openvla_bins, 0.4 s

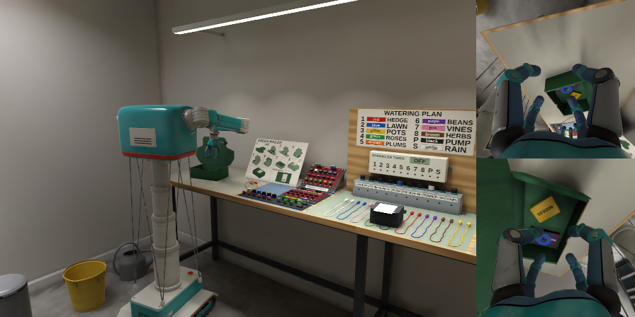R -179 -14 2368, -8 97 23, -85 5 -53, 54, tips 0 -33 123, 34 0 123, 0 34 123, -34 0 123. L -409 -66 2532, 16 98 7, 12 -9 99, 66, tips 0 42 123, 38 0 123, 0 -38 123, -38 0 123. Base. Camera 1454, -2 -98 -20

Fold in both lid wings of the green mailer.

191 94 114 136 88 136 99 128 126 129 132 128 130 128 132 129 124 128 129 186 94 148 117 189 116 102 128 122 128 126 128 128 128 130 128 130 128 128 128 128 128
